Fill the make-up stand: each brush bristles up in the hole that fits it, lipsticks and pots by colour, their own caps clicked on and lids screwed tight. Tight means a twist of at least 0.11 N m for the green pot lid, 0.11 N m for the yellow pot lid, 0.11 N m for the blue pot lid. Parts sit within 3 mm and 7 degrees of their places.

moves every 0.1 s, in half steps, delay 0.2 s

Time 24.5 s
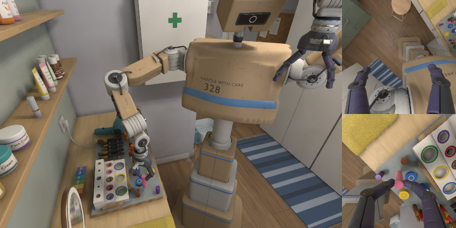C533 R465680392500600500409500541015t500484646i500516646e443580427 L605561390500600500407500536126t500575646i500426647e661502403

R396490546500526500500
R396496546500524500500
R396498546500524500500
R400498545500524500500
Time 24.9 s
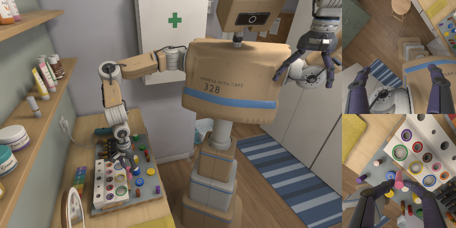C533 R445677400500600500417500556015t500484646i500516646e434575441 L604560390500600500407500536126t500575646i500426647e661502403

R404498544500522502500
R413500541500518502500
R436508529500512502500
R461516519
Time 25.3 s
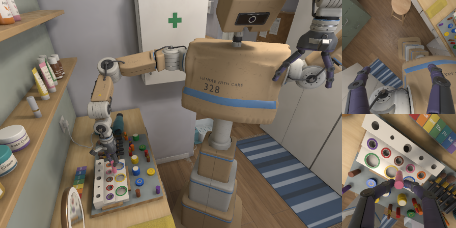C533 R424677409500600500427500568015t500484646i500516646e430574452 L604560390500600500407500536126t500575646i500426647e661502403

R483512509
hold
hold
hold
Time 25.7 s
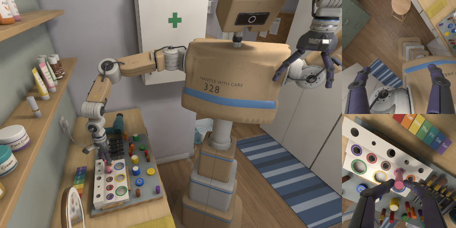C533 R416680412500600500430500571015t500484646i500516646e429575453 L604560390500600500407500536126t500575646i500426647e661502403

hold
hold
R504496501
R506496501
hold
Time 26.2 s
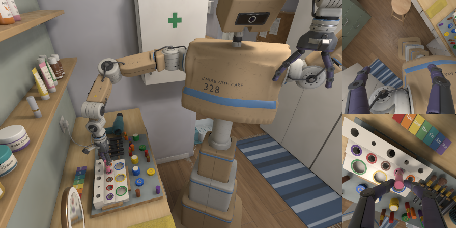C533 R416680413500600500430500571015t500484646i500516646e429575453 L604560390500600500407500536126t500575646i500426647e661502403

hold
hold
R504504501
R506512501
R504520501
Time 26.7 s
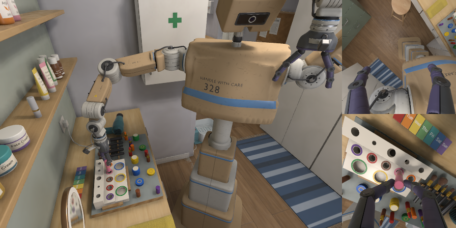C533 R417680412500600500430500571015t500484646i500516646e429575454 L604560390500600500407500536126t500575646i500426647e661502403

R502522502t500508497i500489497
R502524502t500503499i500496499
R502520502500500500500t500499500i500501500
R502512502t500497500i500503499
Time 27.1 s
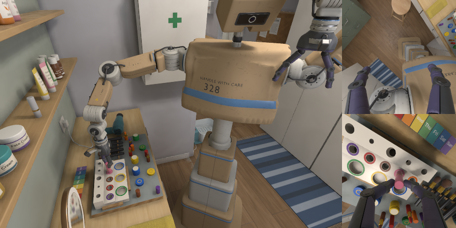C533 R417684412500600500430500571015t500484646i500516646e430578452 L604560390500600500407500536126t500575646i500426647e661502403

R502502502t500495500i500504500
Rt500493500i500506500
Rt500495500
R502492502
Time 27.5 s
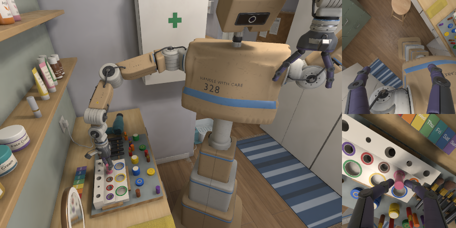C533 R417687412500600500430500571023t500480646i500520646e431580451 L604560390500600500407500536126t500575646i500426647e661502403

R504474499
R510456496500502500500
R530452483500508500500
R551458467500514500500
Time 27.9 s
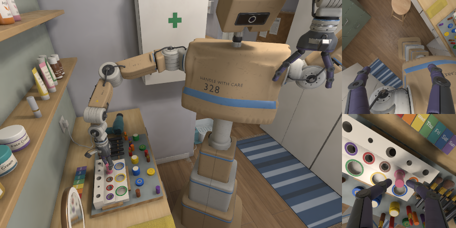C533 R417684412500600500430500571031t500476646i500524646e430579451 L604560390500600500407500536126t500575646i500426647e661502403

R573472451500518500500
R588486441500522500500
R593496440502526500500e526506435
R595498438500526500500
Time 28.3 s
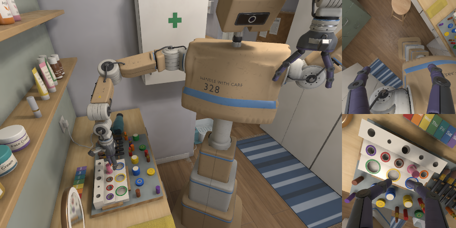C533 R429678404500600499437500578031t500476646i500524646e430576450 L604560390500600500407500536126t500575646i500426647e661502403

R595502436500526500500
R595512438500526498500
R582528446500524500500
R566542457500520500500
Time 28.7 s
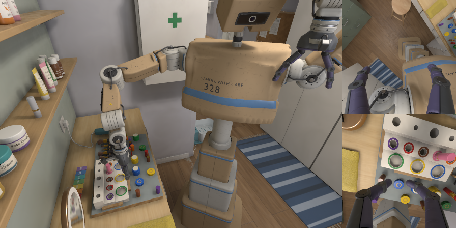C533 R448679391500600500453500588031t500476646i500524646e436578436 L604560390500600500407500536126t500575646i500426647e661501403

R544546472498512500500
R522540488498506500500
R506524499
hold
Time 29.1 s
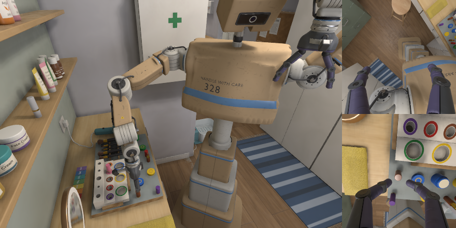C533 R460687383500600500464500593031t500476646i500524646e446585425 L605561390500600500407500536126t500575646i500426647e661501403

R500498502
hold
hold
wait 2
R498498502
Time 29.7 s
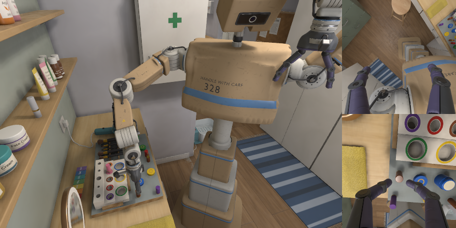C533 R460690383500600500464500593031t500476646i500524646e448587424 L604560390500600500407500536126t500575646i500426647e661501403

hold
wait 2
R502510502
R503522504
R501528504
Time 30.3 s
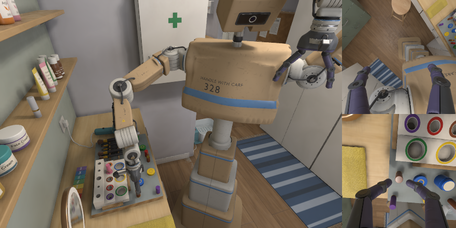C533 R460690383500600500464500593031t500476646i500524646e448587424 L604560390500600500407500536126t500575646i500426647e661501403

R500526502
R500514502
hold
hold
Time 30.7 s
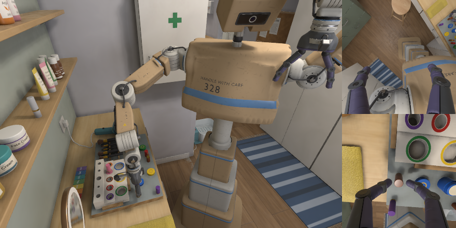C533 R460695383500600500464500593031t500476646i500524646e450591424 L604560390500600500407500536126t500575646i500426647e661501403

Rt500505500i500495500
Rt500501500i500498500
Rt500505499i500493498
R502498502t500504500i500496500
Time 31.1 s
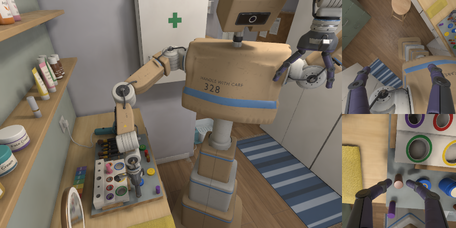C533 R460696383500600500464500593029t500477646i500523646e450591424 L604560390500600500407500536126t500575646i500426647e661501403

hold
Rt500503501i500498502
Rt500504501i500497501
Rt500501500i500498500
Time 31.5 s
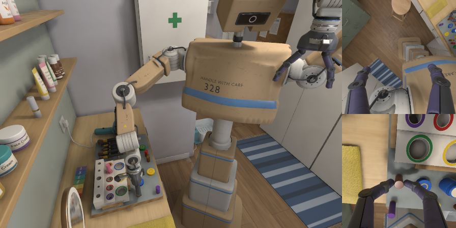C533 R460696383500600500464500593020t500482645i500518646e450591424 L604560390500600500407500536126t500575646i500426647e661501403

Rt500504498i500492497
Rt500508496i500486494
Rt500510495i500484493
Rt500511496i500484494
